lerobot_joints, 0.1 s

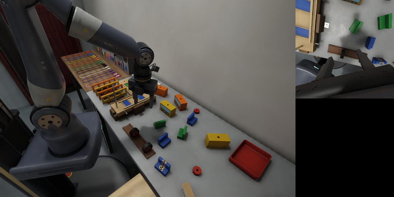R joints -10 16 107 1 58 -49, 390 65 183, -1 1 -100, 86 -51 -2, 62. Torso joints 457. Base. Camera 337 -426 594, 12 78 -62, 99 -16 -2
{"j1.pos": -10.3, "j2.pos": 15.7, "j3.pos": 106.5, "j4.pos": 1.1, "j5.pos": 58.3, "j6.pos": -49.3, "grip.pos": 57, "t1.pos": 456.6, "forward.pos": 0.0, "left.pos": 0.0, "turn_left.pos": 0.0}

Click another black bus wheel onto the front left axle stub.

{"j1.pos": -6.4, "j2.pos": 16.0, "j3.pos": 107.9, "j4.pos": 0.6, "j5.pos": 56.7, "j6.pos": -62.4, "grip.pos": 57, "t1.pos": 456.6, "forward.pos": 0.0, "left.pos": 0.0, "turn_left.pos": 0.0}
